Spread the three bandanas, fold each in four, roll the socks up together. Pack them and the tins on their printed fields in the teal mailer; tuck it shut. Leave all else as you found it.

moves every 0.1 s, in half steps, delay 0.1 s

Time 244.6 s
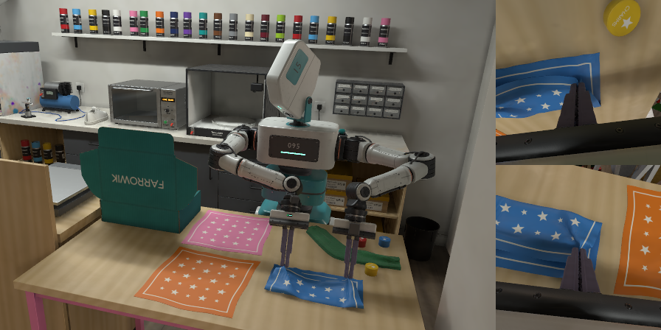C518 R538678530489581442402500518002e481611606 L587678517489591459596500473002e658605582

R504504509 L502504509
R504508515 L504508512
R503510518e497498500 L505510516501500502500
R506512518e502496499 L505512519
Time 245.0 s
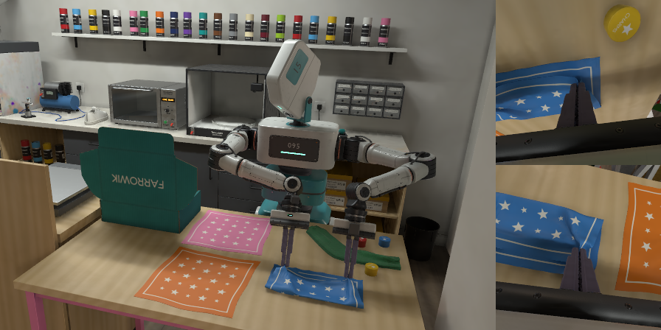C518 R539679532489581442402500518002e481612606 L587679519489591459596500473002e659606582

R506512518 L506514518
R505514516 L504514515
R503514513 L504512512
R502510509 L502510509
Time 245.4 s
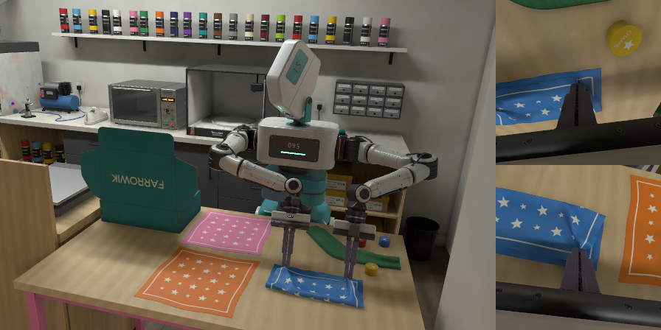C518 R540682536489581442402500518002e480612606 L588682523488591460596500473002e662607584

R500506507 L502506506
R500504503
L500502500
hold
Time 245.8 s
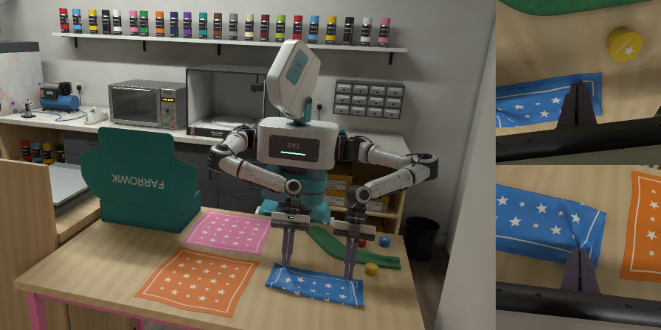C518 R540683537489581442402500518002e480613606 L589683524488591460596500473002e662607584

hold
R501500502498500501500 L501500502
R501502504 L501502504
R501504504 L502504506498498501500
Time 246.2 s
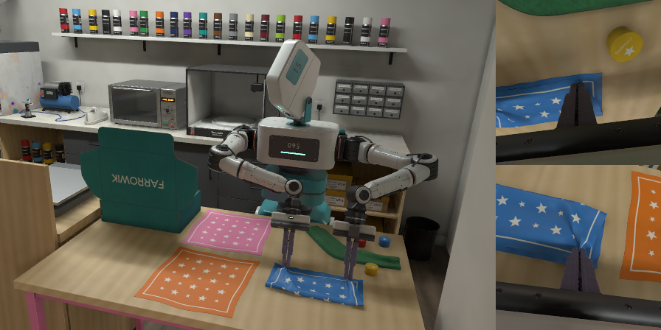C518 R540683537489581442402500518002e480613606 L589684524488591460596500473002e662607584

R499504506 L503506508
R500504507 L505504506
R499504506500500500510 L504502505500500500510
R497504502500500500508 L506502501500500500508
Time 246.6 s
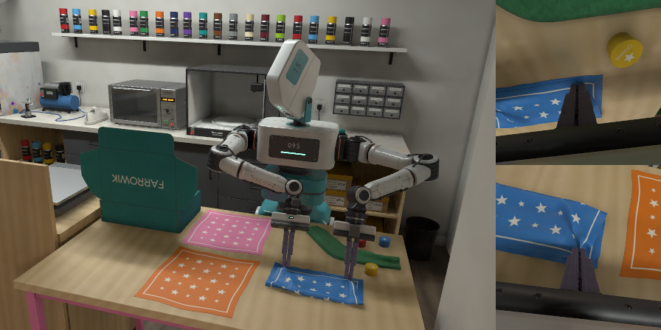C518 R540684539489581442402500518002e480613606 L589684526488590459596501474002e664608585

R492502503500500500516 L506502498502500499516
R491502502 L508502497
R490502500500500500520 L508500497499500498516
R490502500 L510500497
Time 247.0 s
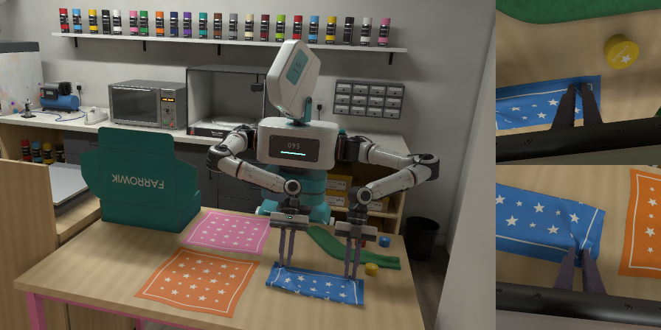C518 R539684539489580442402500518024e479613607 L591685525489591459596500474023e664608586

R491502502500500500508 L509500498500500500508
R491502502 L509500498
R490502500501500502506 L508500497500500500506
R490502500 L508500497
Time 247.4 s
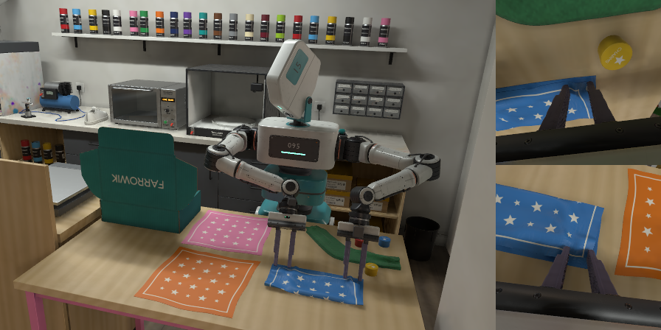C518 R537684539489580441402500518040e477613607 L593685525489590459596500474041e665608587

R491502502 L506500498
hold
R497502500
hold
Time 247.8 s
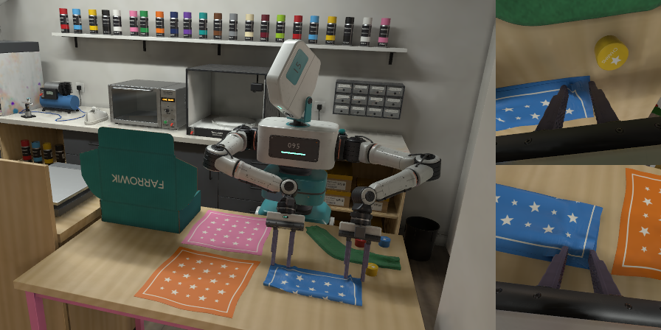C518 R536684540489580442402499518040e476613608 L594685525489590459596500474040e666608587

hold
R498496501502500499500 L500494500
R497488502 L500488500
R499476506502500499500 L500478500503500500500
R500468510 L494470499504500499500
R493462513 L485466497506500498500e480474487
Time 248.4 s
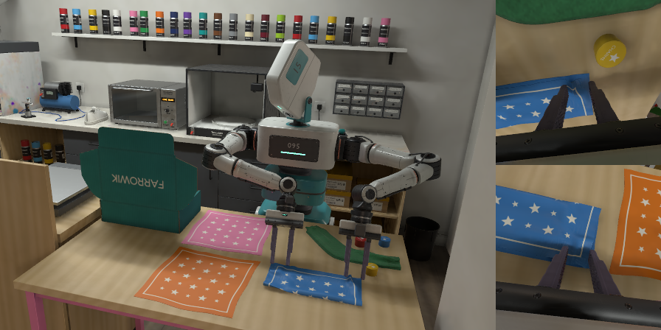C518 R535681540489581442402500518040e475611608 L594682525489591460596500474040e666607587

R486462518 L474468495510500497500e465474477
R480462523 L460470490515500496500
R477462525 L449474489519500495503
R472466529 L440476488521500494500
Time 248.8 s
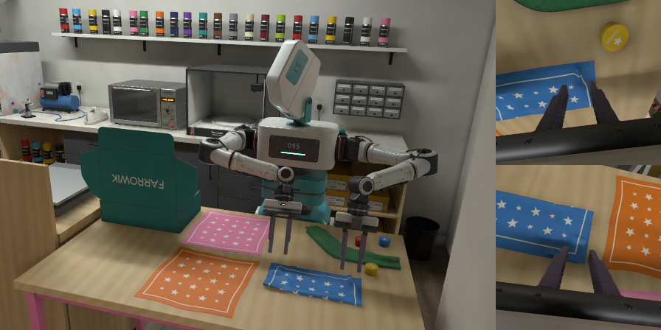C518 R533673544490581442402500518040e470607610 L588675523490594467596500474040e659603583

R470466530 L436478486522500493500
R473470528 L442480487520500493500
R477474523 L451484489516500495500
R483480518 L463488491513500497500
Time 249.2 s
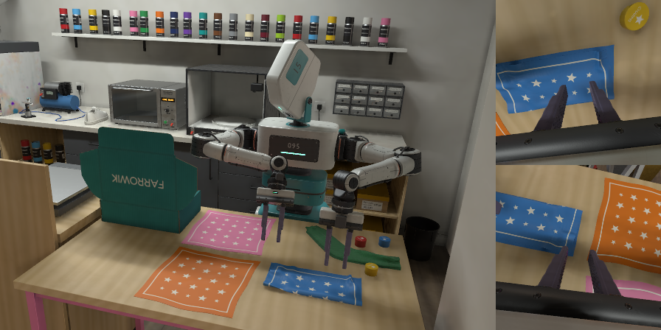C518 R527665551490581442402500518040e463602614 L575670521495598483596500474043e640600574

R488486514 L475492494509500498500
L488496497
R498498501 L496498498500500500500
hold
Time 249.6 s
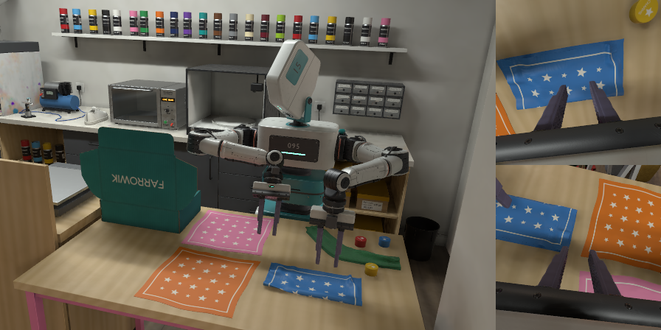C518 R524662554490581442402500518040e460601616 L569668519497599490596500473043e630599572

hold
R496500505501496502500 L500502500
R491500512502492503500 L500502500502500499500
R482500519505486504500e473488521 L496506501
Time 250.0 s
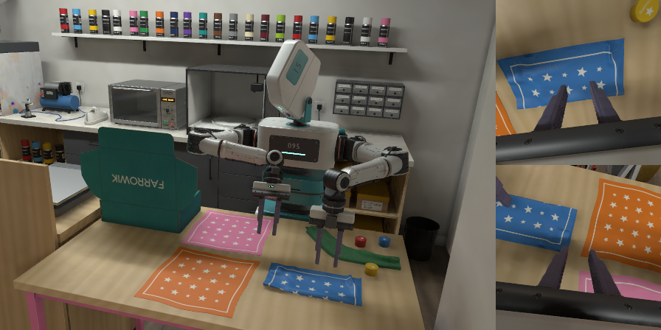C518 R524662554490581443401500517040e460601617 L569668519497599490596500473043e630599572

R478500527508480504500 L491508502502500499500
R474498532509478506500 L491508502502500499500
R471496535510476507500 L491510502504500499500
R468498537512472509500 L491512502
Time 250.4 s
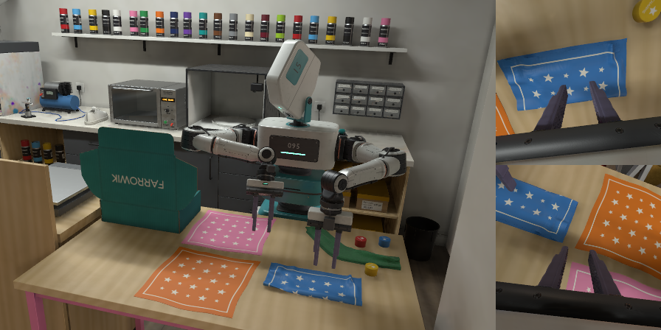C518 R519662560494584446400495503040e452599622 L567669520498600492596500473043e628600572

R468498540512470509497 L491510502504500499500
R468498540512472509500 L491510502
R468498537512474509500 L490510503502502499500
R468498537512474509500 L490510500503500498500
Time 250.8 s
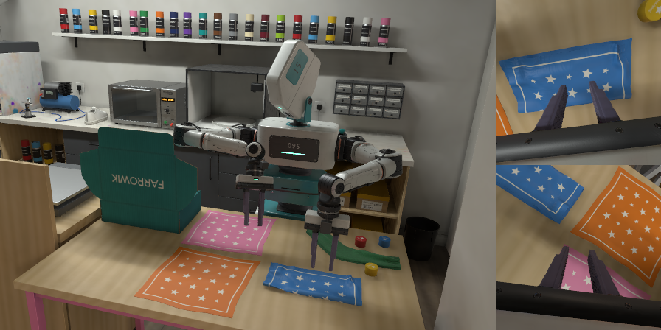C518 R512661568500588452402490481037e443598631 L565672520498600495596500473043e625602571

R466498538510472507500 L490510500
R468498540510472507500 L491510502503500500500
R469498539512472509500 L493510500504500499500
R468498537512472509500e479494539 L493510500
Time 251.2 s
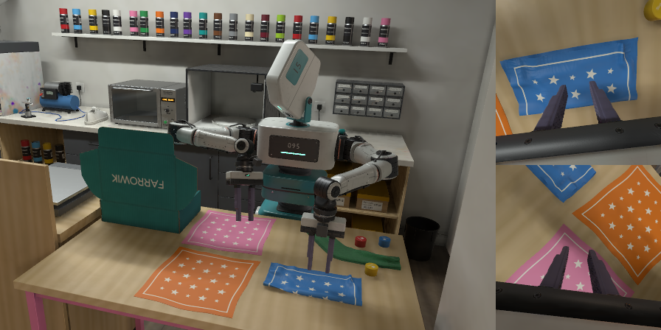C518 R505661577504591460409486460037e436598641 L563674520499600497596500473043e621603571

R465498537512474509500 L491512502502500499500
R466500538510472507500 L493512500502500499500
R468500537509472506500 L493512500
R468500537511472504500 L496512501
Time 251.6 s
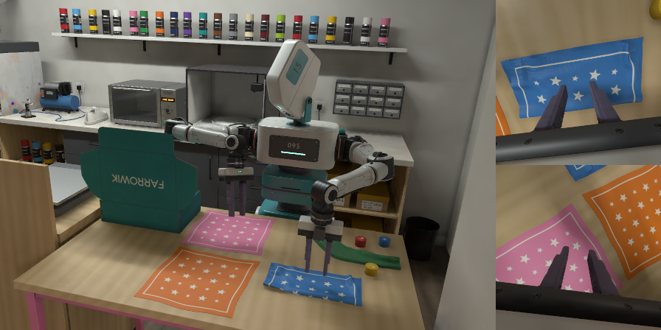C518 R497660585506595468421485441037e432598650 L561676520500600499596500473043e618604570

R468502537511472504500 L498512501
R465502537510472503500 L500514500
R465502537510470503497 L500514500
R465502537512470503500 L500514500
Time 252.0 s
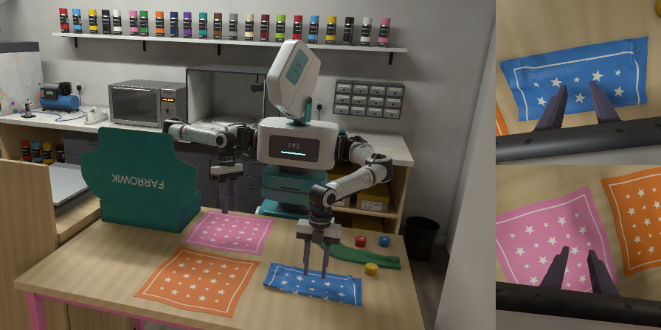C518 R490661594510597477436488424037e428600659 L561679521500600499596500473043e617606570

R465504537512470503500 L500514500
R465504537510472503500 L500514500
R467502536510472503500 L498514501
R470502533510474503500 L498512501
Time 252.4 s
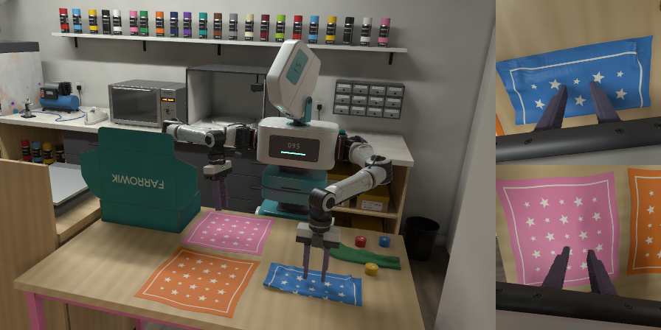C518 R482661602512598487455494411034e426602667 L561682521500600499596500473043e617607570

R473502528508478501500 L499510498
R481502522507484502500 L499508498
R487500515504490502500 L500506500
R493500508503494500500
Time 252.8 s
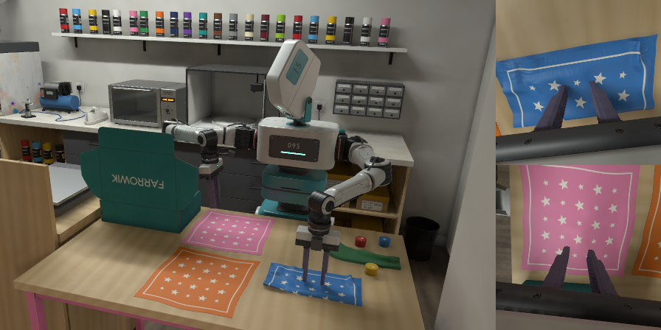C518 R477662608512599495471499404034e425604672 L560684521500600499596500473043e616608570

hold
hold
hold
L500502500
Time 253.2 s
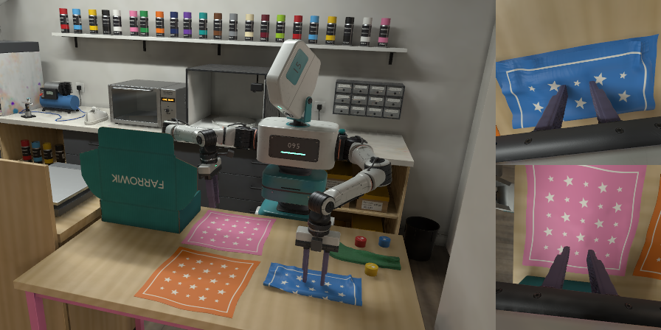C518 R476662609512599496473500404034e425604673 L561685521500600499596500473043e617609570

L500504500502500499493
hold
hold
hold
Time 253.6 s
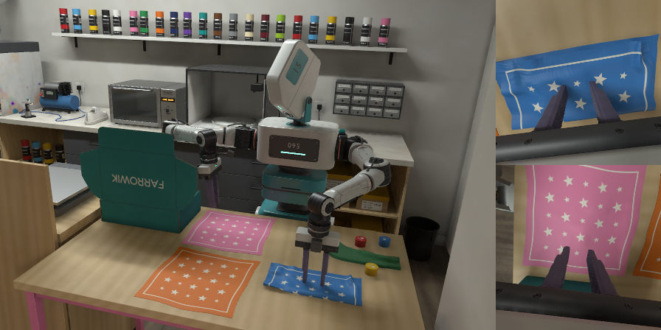C518 R476662609512599496473500404034e425604673 L561685521501600500596499473042e616609570

L500500500498500501494
L500502500
L500504500500500500494
L500506500
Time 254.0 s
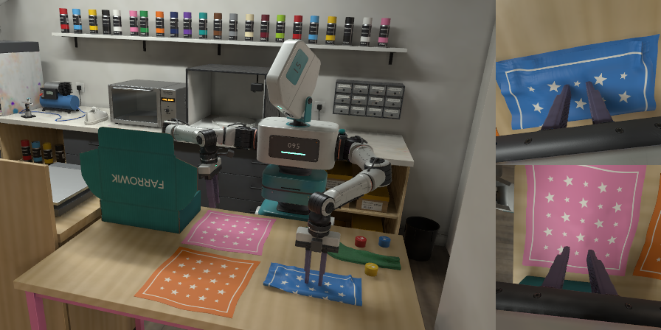C518 R476662609512599496473500404034e425604673 L561686521500600499596500473024e617609570

L500504500500500500495
L500504500
L500506500
L500506500500500500497
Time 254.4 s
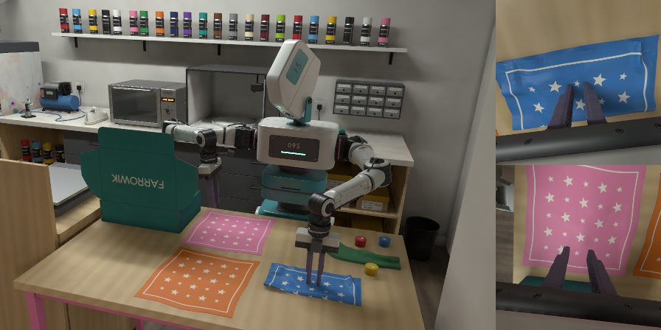C518 R476662609512599496473500404034e425604673 L560686521500600499596500473019e616609570

L500508500
hold
L500508500502500499496
hold
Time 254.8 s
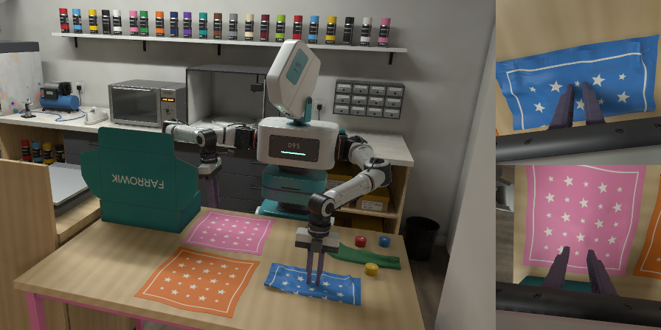C518 R476662609512599496473500404034e425604673 L560686521500600499596500473013e616609570

L501508502500500500493
L501508502500502500493
L503506500500500500495
hold
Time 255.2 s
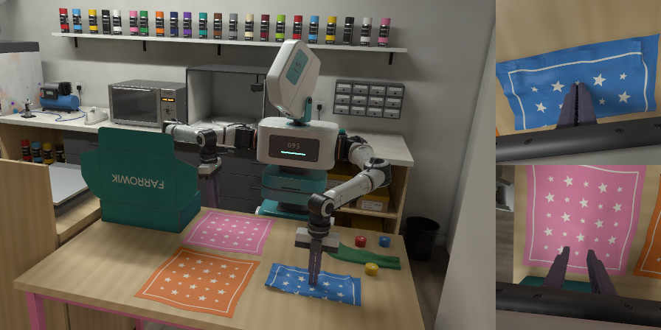C518 R476662609512599496473500404034e425604673 L560686521500600500596500473000e616609570

L502508499
hold
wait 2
L503502500502500499500
L503496500502500499530
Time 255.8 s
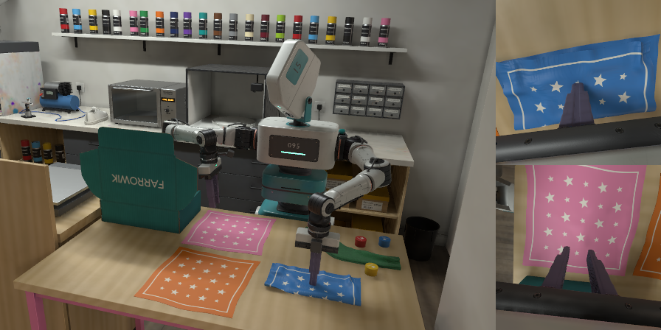C518 R476662609512599496473500404034e425604673 L560686521500600500596500473000e616609570

L502492499
L500492500500500500540
L500496500500500500540
L500500500500500500540
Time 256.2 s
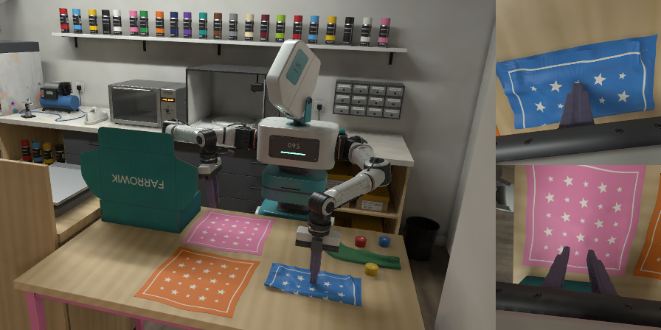C518 R476662609512599496473500404034e425604673 L561685521500600500596500473004e616609570

L500500500500500500540
L500500500500500500524
hold
hold
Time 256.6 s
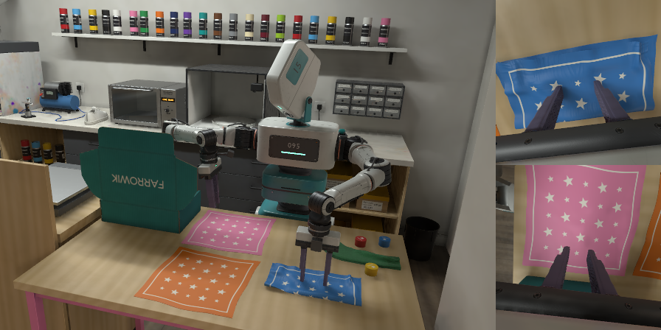C518 R476662609512599496473500404034e425604673 L561685521500600500596500473060e616609570

L500504500
L500506500
L500510500
L500510500
L500508500
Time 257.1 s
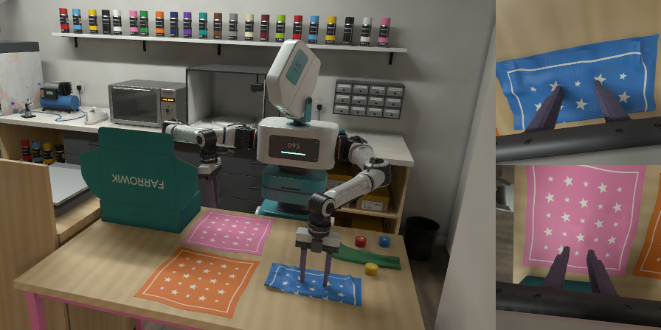C518 R476662609512599496473500404034e425604673 L561686521500600500596500473060e616609570

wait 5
L500510500
L500510500500500500493
R499500498
hold
L500510500502500499504
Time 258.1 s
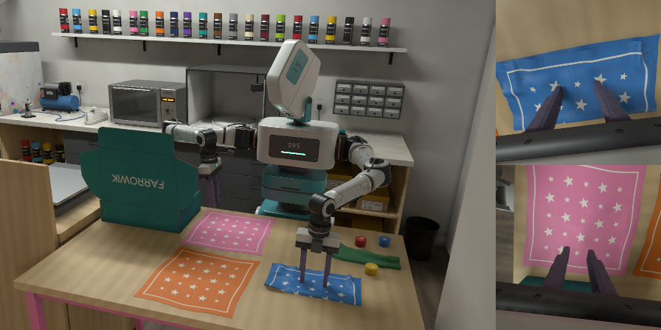C518 R476661609512599496473500404034e425604673 L561686521500600500596500473060e616610570

L500510500502500499504
L501510502500500500490
L501510502500500500493
hold
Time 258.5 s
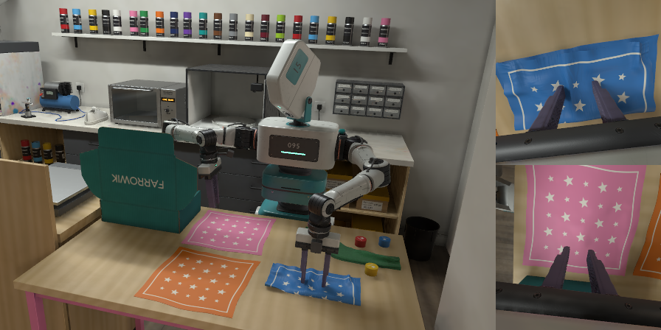C518 R476661609512599496473500404034e425604673 L560686521500600500596500473053e616610570

hold
hold
L500510500500500500493
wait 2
L501510502502500499504
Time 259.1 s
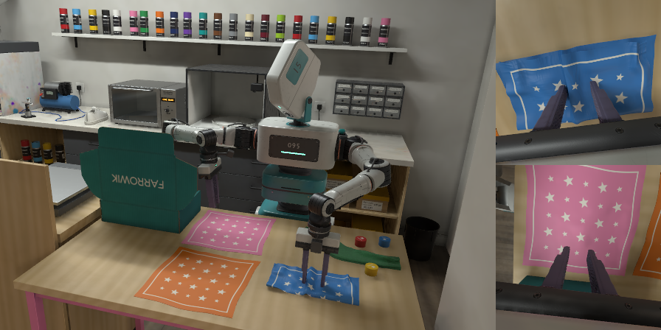C518 R476661609512599496473500404034e425604673 L560686521500600500596500473046e616610570

hold
hold
L501512502500502500493
hold
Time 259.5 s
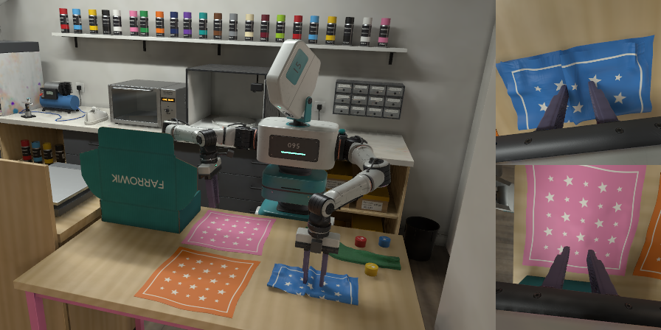C518 R476661609512599496473500404034e425604673 L560686521500600500596500473040e616610570

L501510502
hold
L503510500502500499492
hold
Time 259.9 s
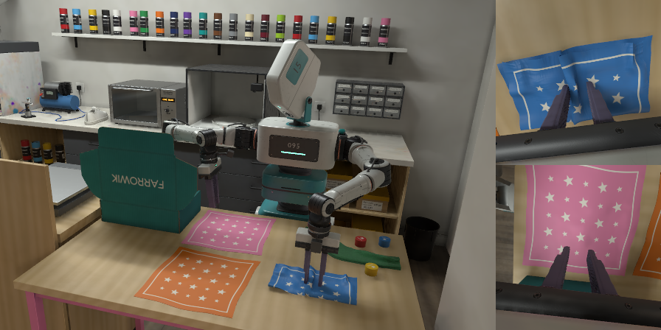C518 R476661609512599496473500404034e425604673 L560686521500600500596500472032e616610570

hold
hold
L503512500500498500493
hold
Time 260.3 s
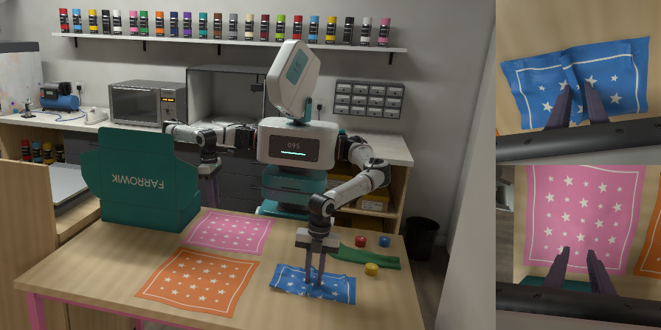C518 R476661609512599496473500404034e425604673 L560686521500600500596500473018e616610570

L503512500
hold
L503510500500500497491
L503510500500500497491
L503510500502500499494
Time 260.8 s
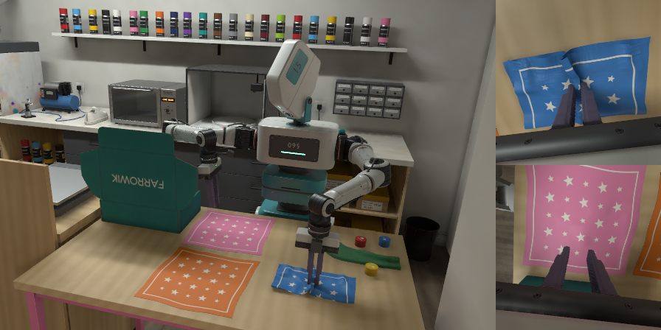C518 R476661609512599496473500404034e425604673 L560686521500600500596500473011e616610570

L503510500500500500494
L503512500500500500494
hold
L503510500
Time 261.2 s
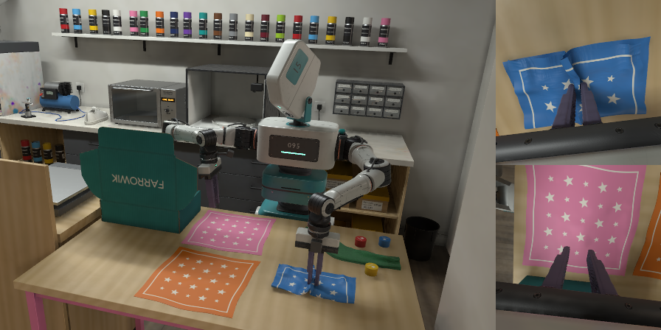C518 R476661609512599496473500404034e425604673 L560686521500600500596500473004e616610570

hold
hold
hold
hold
hold
hold
hold
hold
hold
hold
hold
hold
hold
hold
hold
hold
L503512500
hold
L503510500
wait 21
L503512500
hold
L503510500
hold
hold
hold
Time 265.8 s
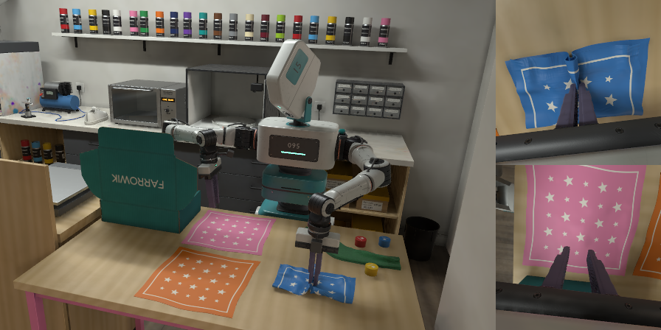C518 R476661609512599496473500404034e425604673 L560686521500600500596500473004e616610570

hold
L503502500
L503492500
L502476499
L500460497
L499450496
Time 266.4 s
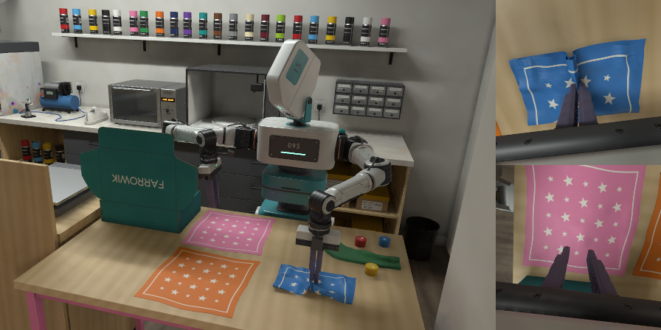C518 R476662609512599496473500404034e425604673 L561683520500600500596500473004e616608570

L498448494500498500500
L498448494500492500500
L498446491498488501500
L499448486497482502500
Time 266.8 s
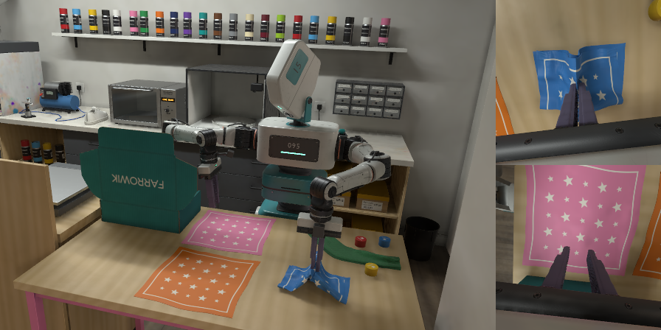C518 R476661609512599496473500404034e425604673 L560671519500600500597500477004e615603571

L499452483496476501500
L499456483496472501500
L498456481495470504500
L500458480494470505500
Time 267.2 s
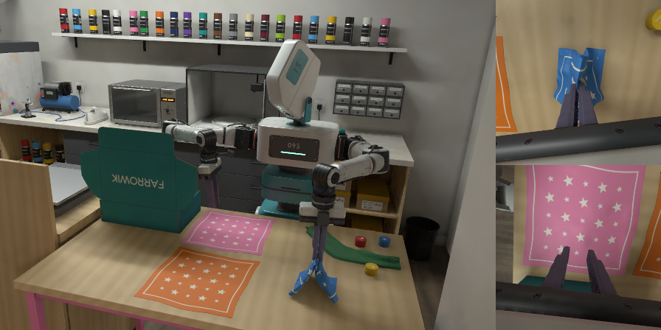C518 R476662609512599496473500404034e425604673 L560661515499600497600501496004e614598571

L500460480492470503500
L500470480495470504500
L499478483495470506500
L498488484495470506500
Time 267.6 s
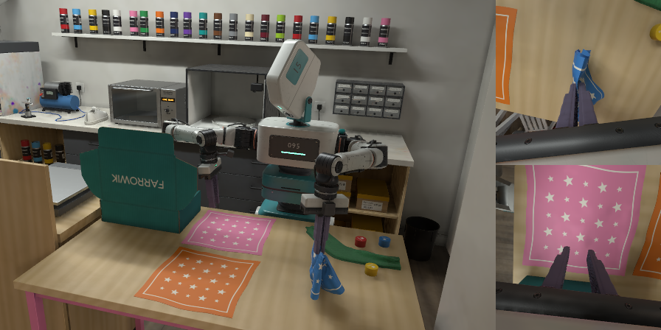C518 R476662609512599496473500404034e425604673 L560653511497600492598504519004e612595572

L498492484493470508500
L498496484494470509500
L500498487494470509500
L499500486494472509500
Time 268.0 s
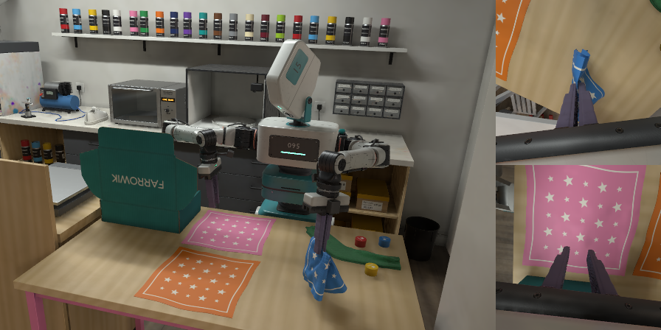C518 R476662609512599496473500404034e425604673 L560651508493599487591512540004e614594572

L499500486494472509500
L499500486496470508500
L499500486496470508500
L497498487494472509500
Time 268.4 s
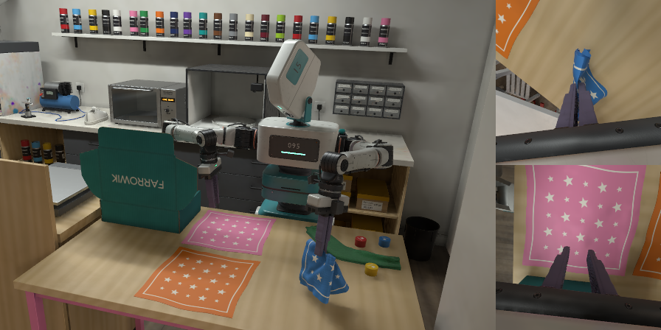C518 R476662609512599496473500404034e425604673 L559651505491598481578519559004e616594572

L499498486494472509500
L501498484494470509500
L499500486494470509500
L499498486494470509500
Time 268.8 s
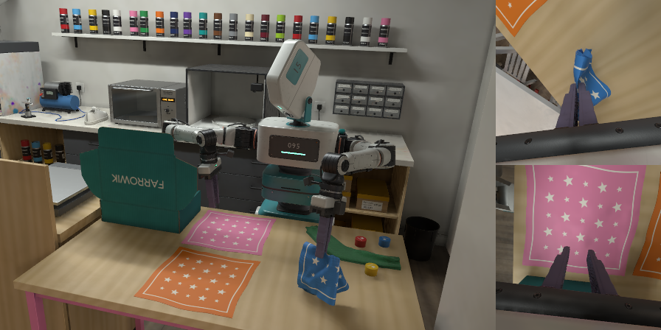C518 R476662609512599496473500404034e425604673 L559651501489596475562526574004e618594572

L499498486494472509500
L499498486494472509500
L500498487496472508500
L500498487496474508500
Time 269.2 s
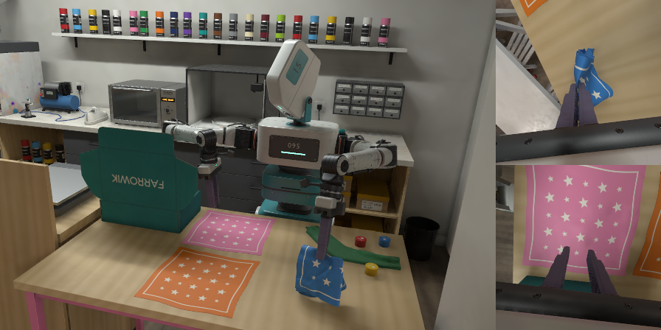C518 R476662609512599496473500404034e425604673 L559651498489594469542533585004e620594572

L500498490495478506500
L501500492496482505500e498492501
Re502494499 L501500494498488504500
hold
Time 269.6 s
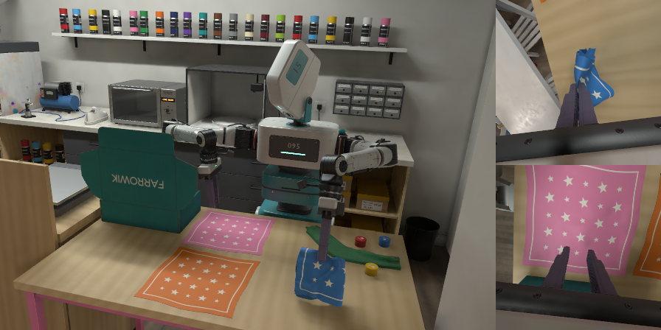C518 R476662609512599496473500404034e425604673 L559650496490593465526537589004e620593572

L502500499500498500500
hold
hold
hold
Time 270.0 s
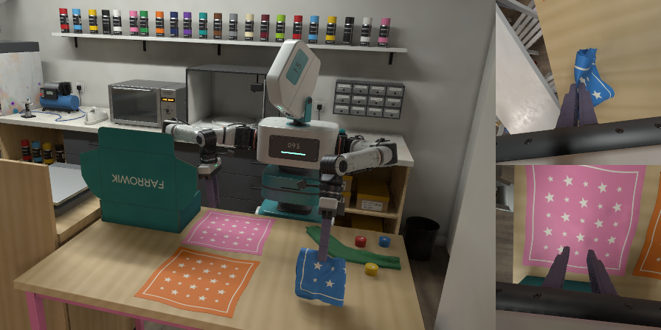C518 R476662609512599496473500404034e425603673 L559650496490593464525537590004e620593572

hold
hold
hold
L500504503497500500500
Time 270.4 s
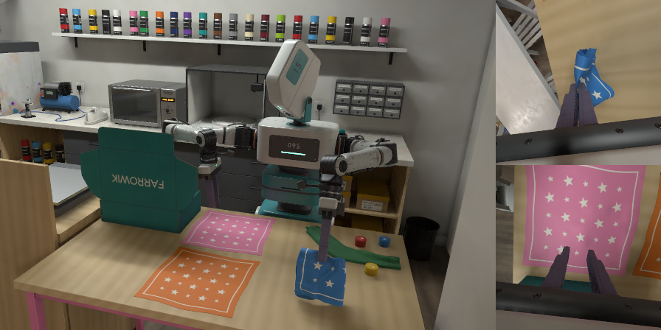C518 R476662609512599496473500404034e425603673 L559650496490593465525537590004e620593572

L501508504496500501500
L503514508492500503500
L504520512490500503500
L507524520490500503500
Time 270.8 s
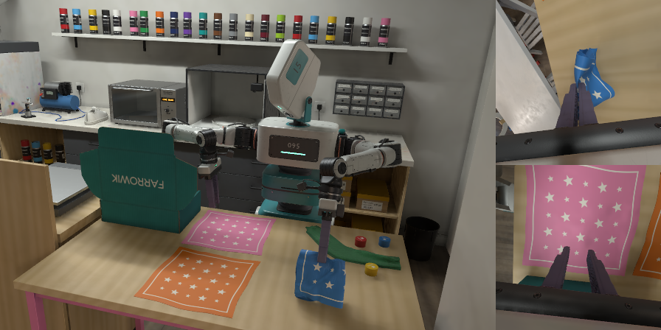C518 R476662609512599496473500404034e425603673 L560653497489591460525541588004e623593572

L507524525490500503500
L509522531488500504500
L508520534488500504500
L510518536488502504500
